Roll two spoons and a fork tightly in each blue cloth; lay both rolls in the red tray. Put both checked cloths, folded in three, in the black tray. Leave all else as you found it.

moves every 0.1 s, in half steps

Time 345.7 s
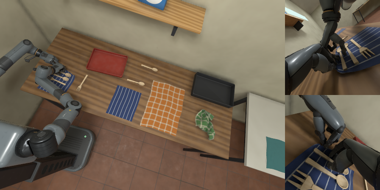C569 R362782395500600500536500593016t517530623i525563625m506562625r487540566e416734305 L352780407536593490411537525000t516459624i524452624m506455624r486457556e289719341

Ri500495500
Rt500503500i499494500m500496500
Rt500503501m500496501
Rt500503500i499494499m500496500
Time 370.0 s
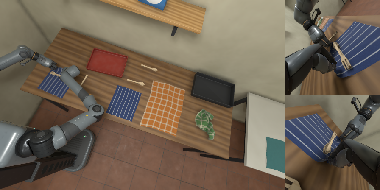C569 R385778384506598518407500537000t516541624i524551625m506544623r486543556e455719296 L349774399512598518406505535000t516459623i524447625m506448625r487459564e267716334

R498500489508500497500 L495498480514502508500t500496498i500502499m500502499r500499500
R496500490507500496500 L495498480514500503500t501496499r500500498
R496498490507500496500 L494498478512500500500
R496498490508500497500 L492500479510500496500i500502500r500500498
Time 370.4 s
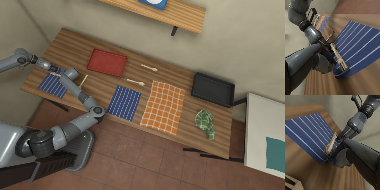C569 R385778382509597523407500536000t516541624i524551625m506544623r486543556e457720294 L348773394510596527406500535000t516459623i524448624m506449624r487459563e261716330

R496498490508500497500 L493502481511500495500
R497500492506500499500 L494502483510500496500
R497500492506500499500 L493500485508500497500
R499500494 L497500488505500497500m500502499
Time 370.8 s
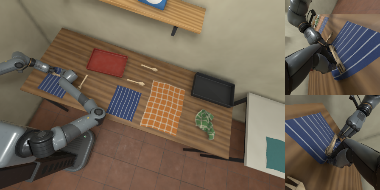C569 R384777380510596527407499536000t516541624i524552625m506544623r486543556e458721291 L347774391513594533406500535000t516459623i524448625m506449624r487459562e256716326

R500500496503500498500 L497502492503500498500
hold
hold
hold
hold
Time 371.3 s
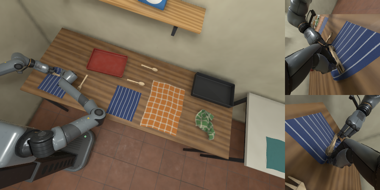C569 R384777380511595529407500536000t516541624i524552625m506544623r486543556e458722291 L346774390514593535406501535000t516459623i524448625m506449624r487459562e255716325

L500500504497500502500i500502499
L503498512490500504500t501502500i500497500m500496500r500500501
L507498519483500506500t501514501i501485501m500484501r500501503
L509498525477500509500t501522501i502477500m500479501r500501505
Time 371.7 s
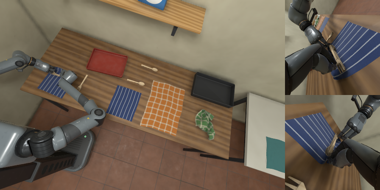C569 R384777380511595529407500536000t516541624i524552625m506544623r486543556e458722291 L347774393511595528406501535001t517462623i524444625m506444624r487459563e258716328

L510498527476500510500t500522500m500482500
L510498527477500509500i501487499m500487499
L508498528477500509500
L508500528477500509500m500496500
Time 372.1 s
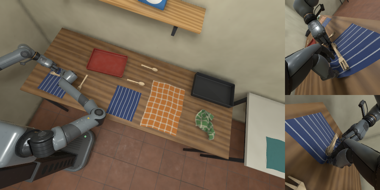C569 R384777380511595529407500536000t516541624i524552625m506544623r486543556e458722291 L349774398504599511406500535042t517483624i526424625m506424624r487460567e270715337

L510502527481500507500
R500500500 L510504524486500504500
L511506521493500500500
L509510518496500498500
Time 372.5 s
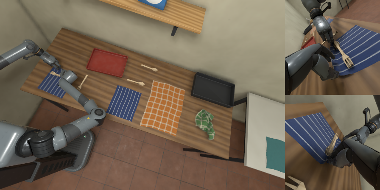C569 R384778380511595529407500536000t516541624i524552625m506544623r486543556e458722291 L351775403501600499406501535044t516484623i526423625m506423624r487460567e281714342

L506516513499500498500
L504520510
L503524505502500499500
L502524503
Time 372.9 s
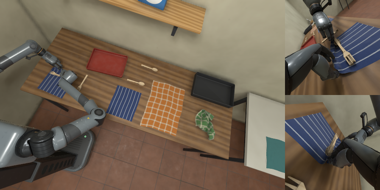C569 R384777380511595529407500536000t516541624i524552625m506544623r486543556e458722291 L352779405502600499407502535044t516484623i526423625m506423624r487460567e285715343

L500522500
L499518498
L500512500
L500508500
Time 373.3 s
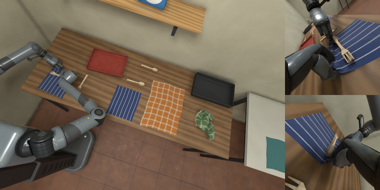C569 R384777380511595529407500536000t516541624i524552625m506544623r486543556e458722291 L352783405502600499407503535044t516484623i526423625m506423624r487460567e287716343

hold
hold
L502502499t500494500i500505500m500505500
L503502498
L506502499i500505500m500505500
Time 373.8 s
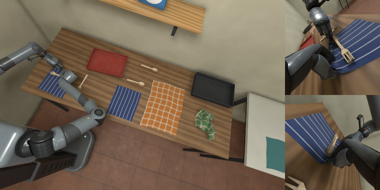C569 R384777380511595529407500536000t516541624i524552625m506544623r486543556e458722291 L352783405502600499406502535041t516483624i526425625m506425625r487460567e287716343

L508502497t500495500i500505500m500505500
L508504497i500505500m500505500e501496502
L507504496t500496500i500505500m500505500
L505504497t500495500i500505500m500505500
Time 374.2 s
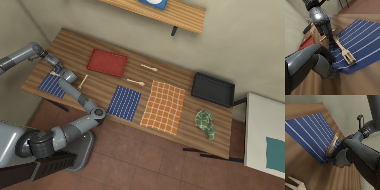C569 R384777380511595529407500536000t516541624i524552625m506544623r486543556e458722291 L353783405502600500406502535031t516479624i525431625m506432624r487460567e287715343

L505504497t501495500i500505500m500505500
L508504497t501494500i500505500m500505500
L508504497t501494500i499505500m500505500
L507504496t500493500i499505500m500505500
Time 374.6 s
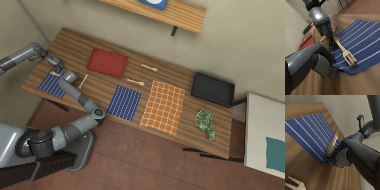C569 R384777380511595529407500536000t516541624i524552625m506544623r486543556e458722291 L354783404502600500406502535022t517476624i525437625m506438625r487460567e288715343

L507504496t500493500i499506500m500505500
L505504497t500493500i499506500m500505500
L507504496t500492499i499506500m500505500
L507504496t500491499i499506500m500505500
